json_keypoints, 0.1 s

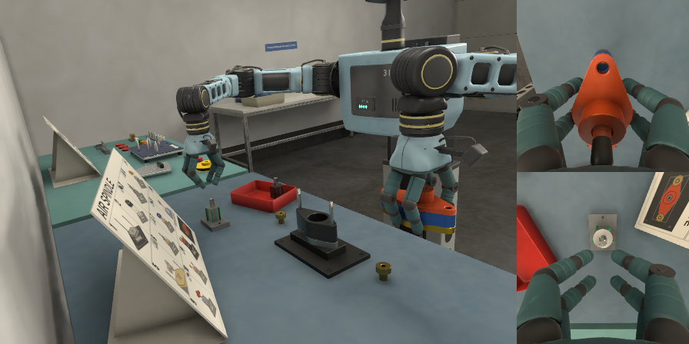R 556 -253 986, 0 0 -100, 99 -13 0, 20, tips 19 -18 130, 19 17 130, -19 17 130, -19 -17 130. L 512 328 1031, 0 0 -100, 99 -13 0, 42, tips 18 29 131, 19 -29 131, -19 -29 131, -19 29 131. Base. Camera 1025 597 1297, -58 -76 -30, -77 63 -11
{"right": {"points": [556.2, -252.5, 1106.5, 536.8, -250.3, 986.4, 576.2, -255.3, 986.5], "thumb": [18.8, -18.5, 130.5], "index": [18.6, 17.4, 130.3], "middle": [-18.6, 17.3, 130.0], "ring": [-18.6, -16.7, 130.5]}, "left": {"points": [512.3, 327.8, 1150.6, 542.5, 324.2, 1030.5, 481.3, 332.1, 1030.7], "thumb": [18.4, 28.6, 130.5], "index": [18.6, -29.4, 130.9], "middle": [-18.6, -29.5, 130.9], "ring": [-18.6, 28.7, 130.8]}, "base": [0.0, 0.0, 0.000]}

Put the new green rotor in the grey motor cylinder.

{"right": {"points": [556.4, -251.9, 1078.9, 536.7, -249.7, 958.9, 576.8, -254.8, 959.0], "thumb": [18.8, -19.4, 131.5], "index": [18.6, 19.4, 131.3], "middle": [-18.6, 19.3, 131.0], "ring": [-18.6, -18.7, 131.5]}, "left": {"points": [512.0, 327.7, 1152.6, 534.8, 325.0, 1032.6, 488.5, 330.9, 1032.7], "thumb": [18.5, 5.1, 123.2], "index": [21.6, 9.4, 114.0], "middle": [-15.6, 9.5, 111.9], "ring": [-15.6, -9.3, 112.8]}, "base": [-0.1, -0.1, 0.000]}
